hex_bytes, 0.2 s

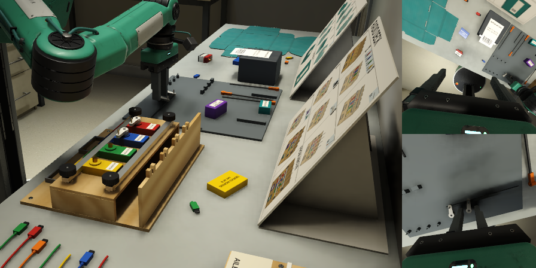R -90 404 1083, 0 100 0, -41 0 -91, 27. L 35 112 1409, 0 100 0, 0 0 -100, 110. Base. Camera 431, 1 43 90, 100 -3 0

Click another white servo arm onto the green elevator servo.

8067FC83E800800800C17800800800800800800000800800800
